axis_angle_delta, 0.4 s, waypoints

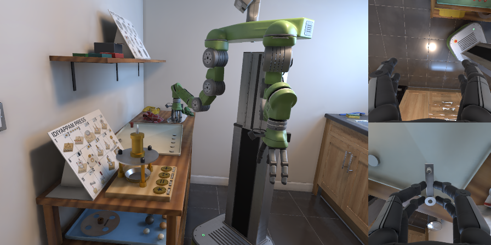R 61 -611 923, 0 0 -100, -23 -97 0, 10, tips 18 -12 146, 18 14 146, -18 18 146, -18 -15 146. L 357 409 1027, 0 0 -100, -61 -79 0, 126, tips 18 74 147, 18 -74 146, -18 -74 147, -18 74 147. Base. Camera 1027 808 1378, -57 -78 -26, -81 58 4

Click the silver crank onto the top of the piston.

right position: 8.9 1.7 3.5; rotation: 0.02 -0.01 1.00 27.0; gripper: 0.0; thumb: 0.0 2.3 -1.2; index: 0.0 -3.2 -1.8; middle: 0.0 -3.5 -1.8; ring: 0.0 3.5 -2.0
left position: 0.0 0.0 0.0; rotation: -0.96 0.29 0.01 0.1; gripper: 12.6; thumb: 0.0 0.0 0.0; index: 0.0 -0.1 0.0; middle: 0.0 0.0 0.0; ring: 0.0 0.0 0.0
base: 0.0 0.0 0.0
